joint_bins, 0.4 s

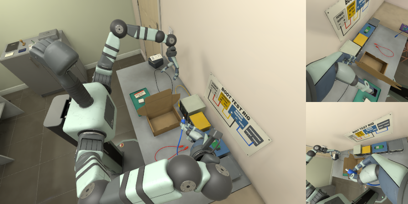R joints 148 43 49 67 53 -88 3, 464 -209 584, -51 85 -16, 66 26 -70, 3, tips 13 28 104, 13 48 106, 6 38 54, -9 36 48. L joints 150 28 0 88 -8 -66 0, 473 250 372, -61 -42 -67, -79 23 57, 81, tips 13 10 103, 18 -89 104, 3 -89 105, -11 -90 102. Torso joints 806. Base. Camera 385 -429 1034, -3 59 -81, 99 -8 -10

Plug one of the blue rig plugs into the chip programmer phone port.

128 128 128 128 128 128 128 0 129 134 126 129 121 126 128 128 128 128 128 128 128 128 128 128 128 128 128 255 128 128 128 128 128 128 128 128 128 128 128 128 128 134 124 128
